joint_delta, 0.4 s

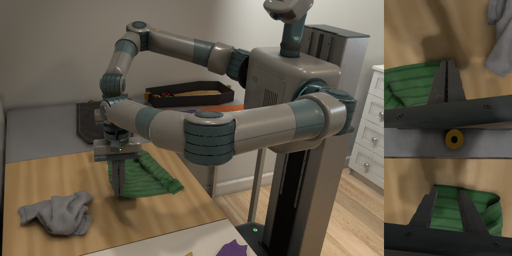R joints 104 44 -115 111 -86 72 -18, 566 -242 775, 0 0 -100, -99 13 0, 41. L joints 95 17 -100 92 -86 81 -23, 614 17 789, 1 0 -100, 99 -13 1, 2. Torso joints 556. Base. Camera 804 915 1423, -38 -82 -42, -92 40 6

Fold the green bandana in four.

R494498499497496496500500 L500500500498500500499498 B500500500
